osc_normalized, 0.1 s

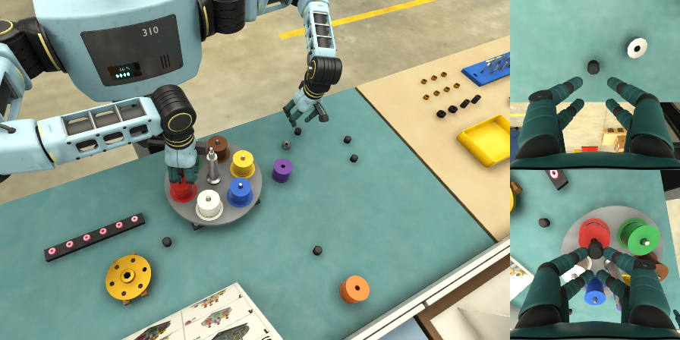R 351 12 147, -1 0 -100, -87 50 1, 17, tips 19 -16 131, 19 18 131, -19 10 128, -19 -10 128. L 245 410 67, -20 -1 -98, 1 -100 1, 33, tips 19 24 131, 19 -24 131, -19 -24 131, -19 25 131. Base. Camera 751 -51 783, -45 29 -84, 44 89 7

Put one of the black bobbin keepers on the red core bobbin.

[0.000, 0.000, 0.000, 0.000, 0.000, 0.000, 0.95, 0.000, 0.000, 0.000, 0.000, 0.000, 0.000, 0.000, 0.000, 0.000, 0.000, 0.000, 0.000, 0.000, 0.000, 0.000, 0.000, 0.000, 0.000, 0.41, 0.000, 0.000, 0.000, 0.000, 0.000, 0.000, 0.000, 0.000, 0.000, 0.000, 0.000, 0.000, 0.000, 0.000, 0.000]
